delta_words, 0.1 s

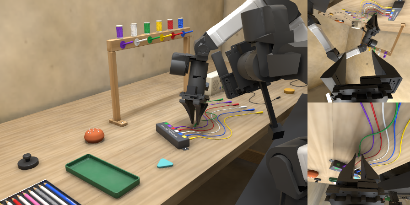R 127 407 961, -17 94 -31, 89 2 -46, 16. L 204 198 673, 2 23 97, -94 33 -6, 75. Camera 428, -1 33 94, 100 4 0

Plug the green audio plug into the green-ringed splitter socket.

R right 0 tipaway 0 close 15
